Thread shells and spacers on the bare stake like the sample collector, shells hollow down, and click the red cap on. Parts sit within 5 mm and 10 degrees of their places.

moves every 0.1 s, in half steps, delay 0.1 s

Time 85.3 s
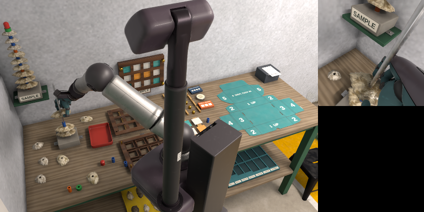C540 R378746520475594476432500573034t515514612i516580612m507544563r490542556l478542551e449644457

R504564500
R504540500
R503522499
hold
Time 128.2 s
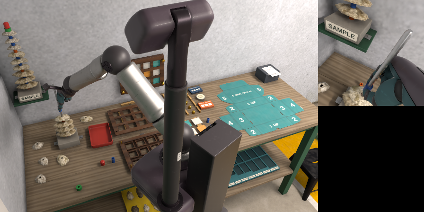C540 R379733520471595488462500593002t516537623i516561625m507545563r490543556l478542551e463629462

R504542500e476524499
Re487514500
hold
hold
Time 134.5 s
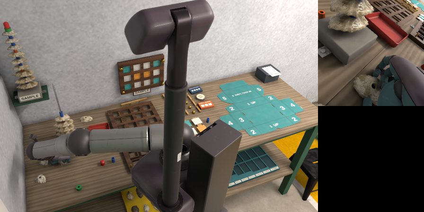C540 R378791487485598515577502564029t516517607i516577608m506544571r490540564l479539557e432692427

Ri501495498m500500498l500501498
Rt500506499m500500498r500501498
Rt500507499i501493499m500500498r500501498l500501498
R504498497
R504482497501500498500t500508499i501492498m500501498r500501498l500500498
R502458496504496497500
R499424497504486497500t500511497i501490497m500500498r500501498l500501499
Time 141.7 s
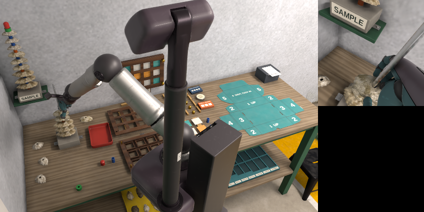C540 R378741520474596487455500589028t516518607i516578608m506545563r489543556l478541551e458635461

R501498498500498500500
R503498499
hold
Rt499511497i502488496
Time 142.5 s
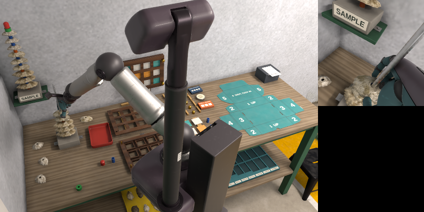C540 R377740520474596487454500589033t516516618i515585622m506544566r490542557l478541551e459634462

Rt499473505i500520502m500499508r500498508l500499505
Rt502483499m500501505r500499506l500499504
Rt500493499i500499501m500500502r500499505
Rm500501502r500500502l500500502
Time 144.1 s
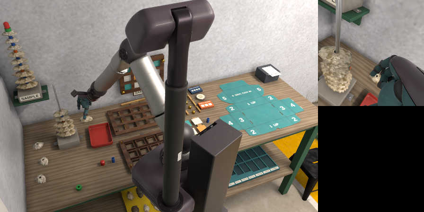C540 R407745524475596484447500585044t515504624i515582625m506544575r490540566l478539559e481627478

R605568405499488502500t500509500i500488500
R603564397497488501500t500511500i500495500
R600562393497486501500t500511500i500495500
R598562393497488501500t501510500i500497500
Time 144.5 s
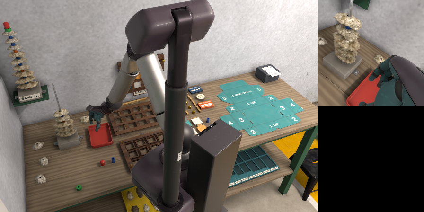C540 R422755509475595482441500581028t514515624i515572625m506544575r490540566l478539559e486626481

R598562393500488500500t501506500i500499500e494522521
R596564396500488500500i501493499m500500499e482534527
R590568404500488500500t500504500i500498500e476548535
R572566422497490501500t500504499i500496499e472558542
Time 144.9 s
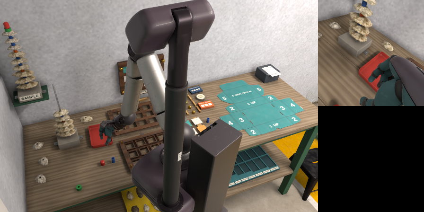C540 R437765493476595481436499577019t515522624i516567625m506544574r490540566l478539559e484631485

R554562442497492501500t500501500i500502500e474562543
R535554466t500502500i500502500m500500501
R521544479500496500500
Rt500501500
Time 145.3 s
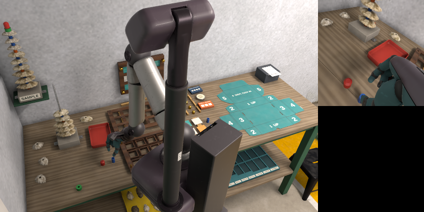C540 R443774485477595479434500575017t515524624i516569625m506544574r490540566l478539559e480640492

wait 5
R501500498
hold
hold
R502522496
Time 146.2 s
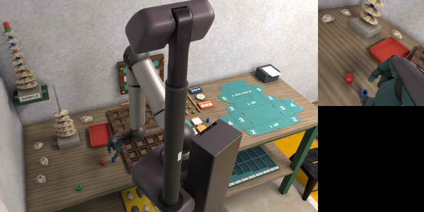C540 R444776485477595479433500574017t515525624i516569625m506544575r490540566l478539559e479642492

R503540495
R503548495t500504499i500497499m500500499
R501542498t499502500i499498500
R501526498t500504499i500497499
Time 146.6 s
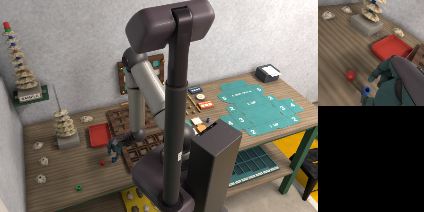C540 R444781484477595479433500574015t515526624i516568625m506544574r490540566l478539559e477648495

Rt501508498i501492498m500500497r500500497l501501498
Rt500501500i500499500m500500501r501500500l501500500
Rt500504500i500497500m500500499r500500499l501500499
Rt499499502i499501502m500500502r500500502l500500501
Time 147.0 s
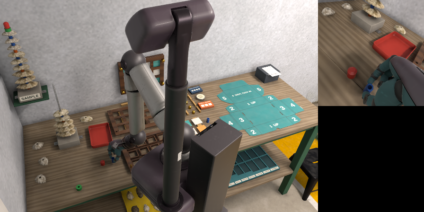C540 R444784484477595479433500574008t516531623i516564624m506544573r490540565l479539558e476650496

Rt499501501l500500501
Rt500502501i500498501
Rt500505500i500495500
Rt500505500i500494500
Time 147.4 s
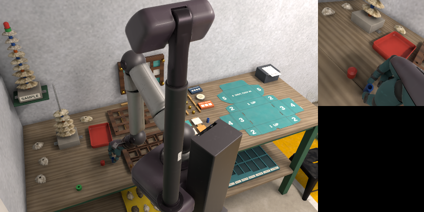C540 R444784484477595479433500574006t515532625i515563626m506544574r490540566l479539559e476650496

Rt500505500i501494500
Rt500505498i501495498r500500499
Rt501510496i502490496m500500497r500500497l500500498
Rt501515494i502486494
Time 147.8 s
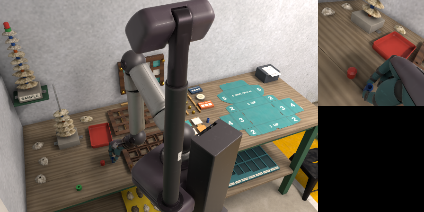C540 R444784484477595479433500574003t515534625i516560626m506544574r490540566l479539559e476650496

Rt502514495m500500497r500500497l501500497
Rm500500497r500500497
Rm500500497r500500497l501501497
Rt502514496m500500497r500500497
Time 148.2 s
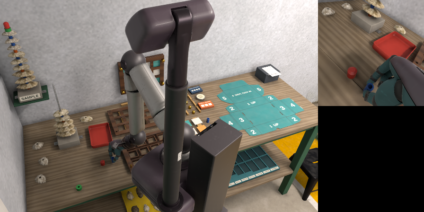C540 R444784484477595479433500574002t515535624i516559625m506544570r490540562l479539556e476650496

hold
Rm500500497r500500497l500500498
hold
R502496501
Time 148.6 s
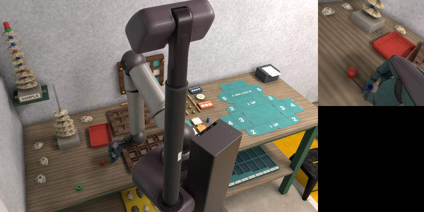C540 R444784484477595479433500574002t515535624i516559625m507544567r490540559l479540553e476650496

R501478503m500500497r499501498l500501498
R496456507500502500500
R488422516500504500500
R477396529500508500500m500501498r500502499l500501499
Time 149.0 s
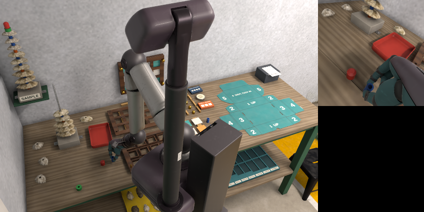C540 R443780485477595480433500575002t515535624i516559625m507544564r490541557l479541551e478645494

R466378537500510500500
R457370546500512500500
R450368547500512500500
R446368551500512500500
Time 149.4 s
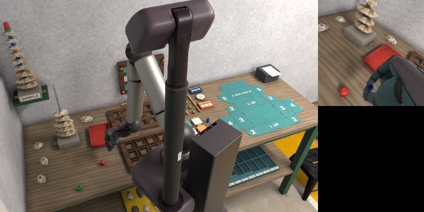C540 R438763491476595481437500578003t515535624i516559625m507545562r490542556l478542551e486626482

R439370550500512500500
R437370551500512500500
R433372549500512500500
R429374548499512502500
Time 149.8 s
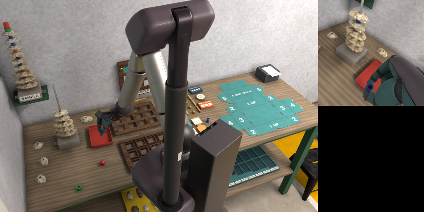C540 R429743499475595482443500582003t515535624i516559625m507545562r490542556l478542551e493614468

R426374546499512502500
R424376545499512502500
R422378544500512500500
R419378542502512501500
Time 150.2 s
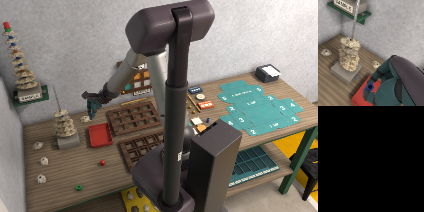C540 R417724506474595484448500585003t515535624i516559625m507545562r490542556l478542551e495609458

R415380540502512501500
R412382539502512501500
R408386537500514500500
R404390535500514500500
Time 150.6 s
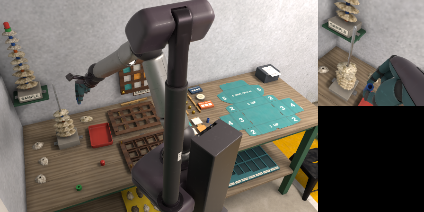C540 R404706513473595486453500588003t515535624i516559625m507545562r490542556l478542551e490609451

R402396531500512500500
R402404527502512501500
R411422521502510501500
R425444516502508501500
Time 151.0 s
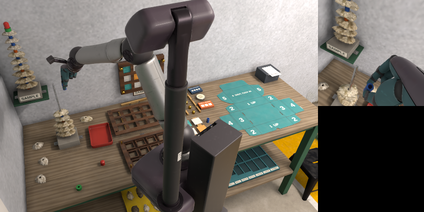C540 R388691518472595487460500591003t515535624i516559625m507545562r490542556l478542551e482612449

R444472510
R463494506
R480504504
hold
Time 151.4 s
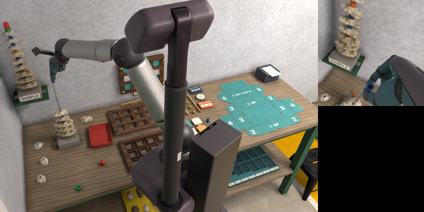C540 R379686520472595489462500593003t515535624i516559625m507545562r490542556l478542551e476615450

hold
R503500499
hold
hold
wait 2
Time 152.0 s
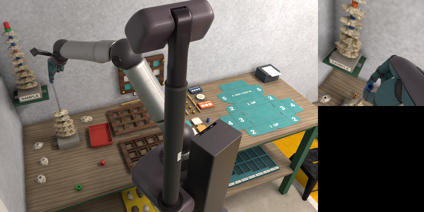C540 R378687520471595489462500592003t515535624i516559625m507545562r490542556l478542551e476616451

R504498500
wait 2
R506500501
R506504501
R506508501
R504512500
R504512500
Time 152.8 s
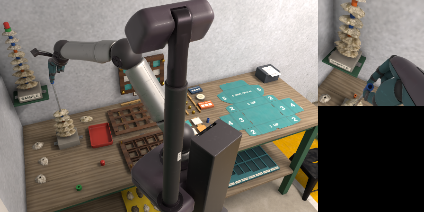C540 R378688520471595489462500592003t515535624i516559625m507545562r490542556l478542551e476616451

hold
hold
hold
hold
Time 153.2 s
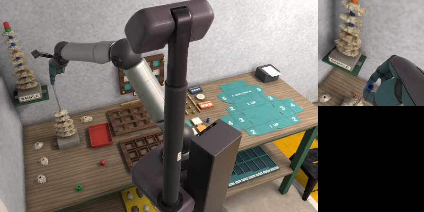C540 R378689520471595489462500592002t515535624i516559625m507545562r490542556l478542551e475616451

R503542499
R503586499
R503626499t503514495i502487496r500501500
R503642499
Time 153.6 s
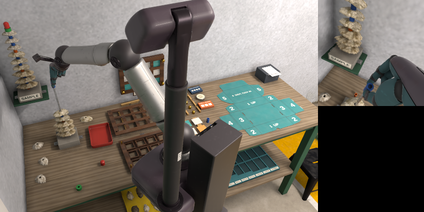C540 R378699520471595489462500592002t515535624i516560625m507545562r490543556l478542551e472618452

R504644500
R504642500
R504622500
R504598500
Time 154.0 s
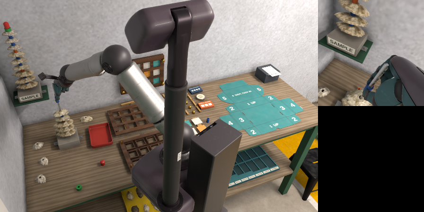C540 R378721520472595488462500592002t516536624i515560626m507545562r490543556l478542551e465625455

R504566500
R504542500
R504522500
hold
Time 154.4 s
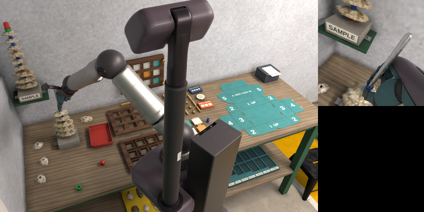C540 R378730520471595489462500592002t516536624i515560626m507545562r490543556l478542551e461629456

Rt501513496i503485495
hold
hold
R503498499t500511496i501488496
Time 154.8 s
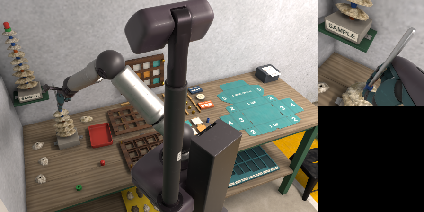C540 R379730520471595489462500593002t516535624i517560626m507545562r490543556l478542551e461629456

Rt500499501i499503501m500500502
Rt499482503i498523502m500498504r500498502l500499501
Rt499464502i499534501m500498507r500497504l501499503
Rt500459499i499532499m500497507r500498508l501498506
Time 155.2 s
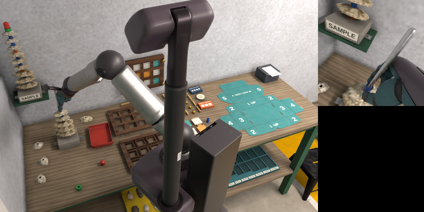C540 R378730520471595489462500593028t515519627i515580628m507543566r490541558l478541552e461629456

Ri501525496m499499507r500499505l501498507
Rt501483496m499501505
Rt500492498r500500502l500500503
hold
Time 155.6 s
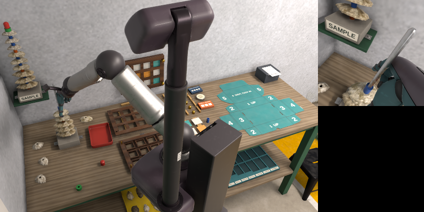C540 R378730520471595489462500593069t515489623i515603625m506543574r490540563l479539559e461629456

Rr500500502l500500501
R513496504r500500502
R529492514
R552496535500504500500
R572506558500510500500
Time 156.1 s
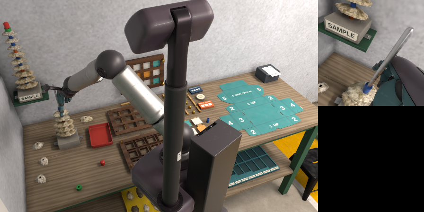C540 R380730521471595489462500593071t515488623i516603625m506544574r490540566l479539560e463628457

R581528580500516500500t500515501i500488501
R578552595499522502500t500516501
R567572603500524500500t500514499i500488499
R554586607500524500500t500509493i500490489
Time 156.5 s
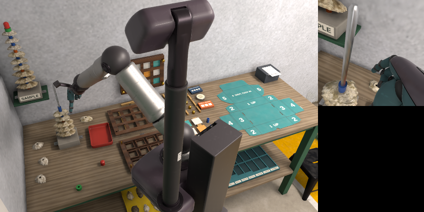C540 R391734533470595491470500595051t515501624i516592626m506544574r490540566l479539560e464630464

R539594606500524500500
R524602604500526500500t500503494
R512610597500526500500t499504493i499498495
R497616588500526500500t500504498i500498500
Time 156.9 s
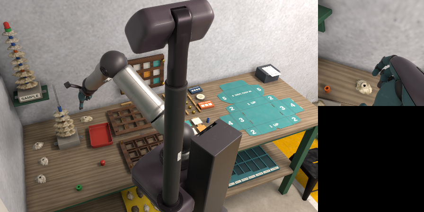C540 R397749549470595494483500598040t516509617i516583615m506544574r490540566l479539560e458644473

R486622573502526501500t500507498i500494499m500500498r500500498l500500498
R475624555502524501500t500501499i500499500m501500500r499500500l501500500
R473620531502522501500t500503498i500497498m500500499r500500499l500500499
R477604515502518501500t500505498i500495498m500500497r500500497l500501498
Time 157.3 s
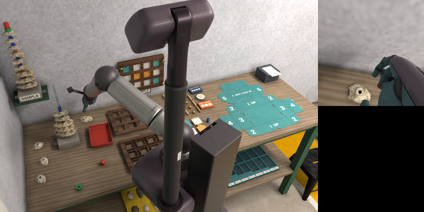C540 R395768561469595498496500600033t515514614i515579614m506544573r490540565l479539559e449665476

R487582504502514501500t501507499i501493498l501500497
R493560501t500497498i500504499m500500502r500500502l500500501
R498540499r500500502l500500502
R500524500500502500500r500500502l500500502
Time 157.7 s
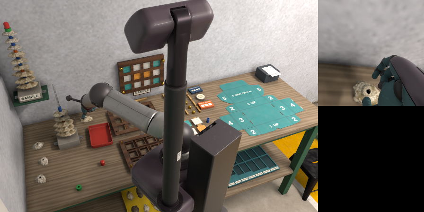C540 R392781562469595501503500600029t516517612i516577612m506544572r490540564l479539558e445678474

R503510499r500500501l500500501
hold
hold
hold
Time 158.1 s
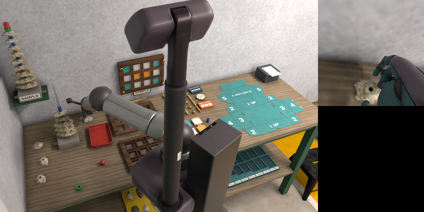C540 R392783562469595501504500600035t515513611i515581612m506544574r490540566l478539559e444680474

R504516502
R504532502500502500500
R505538503
R504532502t500501500i500499500
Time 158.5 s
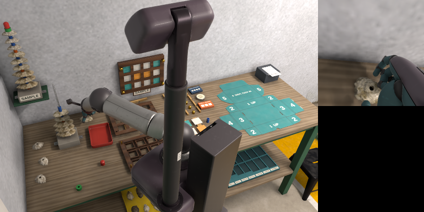C540 R392787562470595501504500600035t515513611i515581612m506544574r490540566l478539559e444683474

R502522501t500504499i500496499m500500499r500500499l501500499
R503516499t501503496i501497496m501500500r500500501l501500500
R500512500t500503500i500497500m500500499r500500499
R500508500t501502497i501498498m500500501r500500501l500500501
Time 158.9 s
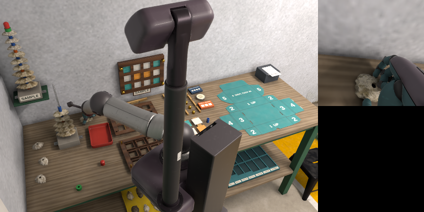C540 R392790563469595501505500600030t516516608i516578609m507544573r490540566l479539559e444686474

R501508498t501504498i501497499
R503508499t500499500i500502500m500500501
Rt500504500i500499500m500500501r500500499l500500499
Ri500498500m500500498r500500497l500500497
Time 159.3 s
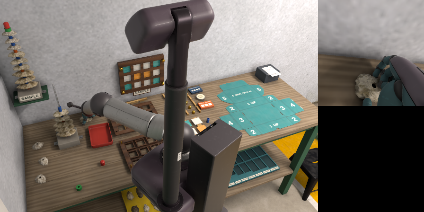C540 R392790563469595502505500600030t516516608i516577609m506544573r490540566l479539560e444687474

Rt500506499i500495499m500500497
Rr500500497l501500497
Rt500507499i500495499m500500497r500500497
Rm500500497r500500497l500501498
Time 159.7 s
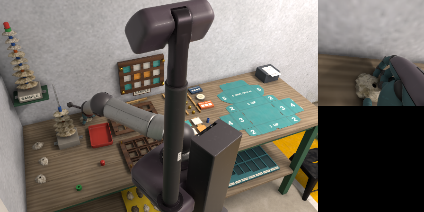C540 R392790563469595501505500600029t516516608i516576609m506544569r490540562l479539556e444687474

Rm500500497l500501498
Rr500501498
R504502500t501508499i501494499m500500498l500501498
R505484498
R505458498t501509499i501492498r499501498
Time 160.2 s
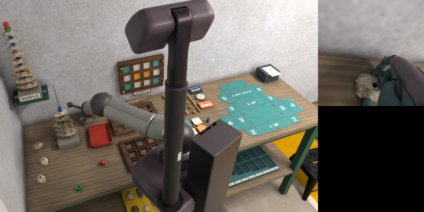C540 R392790563469595501505500600029t516516608i516576609m506544566r490541560l479541553e444687474

R507420499499498502500t500510498m500501499l500500499e510422507
R510384498501496503500i501491497m500501498r500501498e518390504
R515362496501494503500t500511497i501490497r500501498l500501499
R517352493501494503500
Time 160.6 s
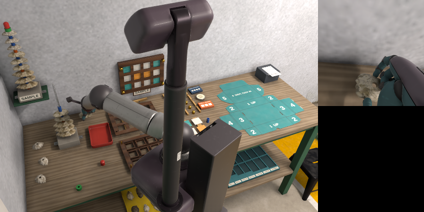C540 R393776563469595501503500600029t516517608i516577609m506545564r490542557l478541552e446673474

R517348488499492502500
R516346486499492502500
R514346480499492502500
R510346476499492502500
